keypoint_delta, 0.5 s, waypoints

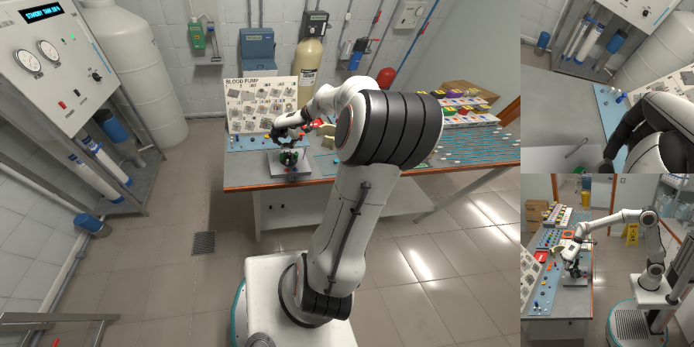R 105 557 632, 0 100 3, -86 -2 51, 0, tips 24 52 154, 26 80 156, 9 64 89, -15 61 79, -31 59 72. Base. Camera 671, 0 77 64, 100 0 0

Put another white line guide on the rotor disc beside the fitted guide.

R556515457501500496498500492t501505498i501494497m500500500r500500500l501499500 B500500500
